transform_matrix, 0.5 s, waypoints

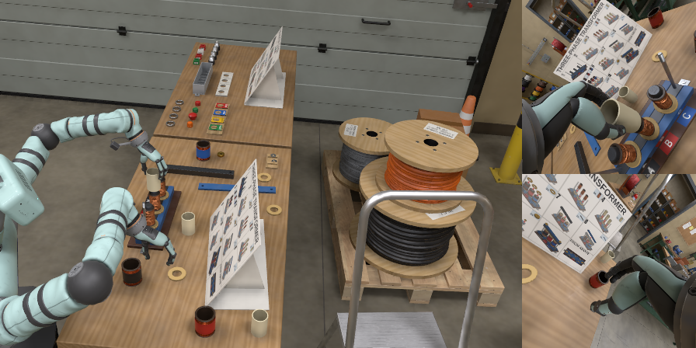R 521 -101 1032, 0 0 -100, 86 -50 0, 49, tips 13 9 105, 17 70 106, 4 70 106. L 588 314 1015, 0 0 -100, -77 64 0, 40, tips 12 -13 104, 18 -66 106, 3 -64 106. Base. Camera 350 -1182 2085, 32 75 -58, 94 -35 6
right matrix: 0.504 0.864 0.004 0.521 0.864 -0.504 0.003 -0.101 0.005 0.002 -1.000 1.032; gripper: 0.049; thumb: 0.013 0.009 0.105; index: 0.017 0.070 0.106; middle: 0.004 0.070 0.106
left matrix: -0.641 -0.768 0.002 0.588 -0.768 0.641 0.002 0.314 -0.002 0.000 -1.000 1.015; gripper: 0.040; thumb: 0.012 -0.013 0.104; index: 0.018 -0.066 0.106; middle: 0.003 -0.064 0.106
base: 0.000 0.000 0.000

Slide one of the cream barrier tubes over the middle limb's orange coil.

right thumb: 0.013 0.008 0.105
left matrix: -0.641 -0.768 0.001 0.589 -0.768 0.641 0.002 0.315 -0.002 0.000 -1.000 0.991; gripper: 0.025; thumb: 0.013 -0.025 0.103; index: 0.017 -0.060 0.104; middle: 0.004 -0.059 0.104
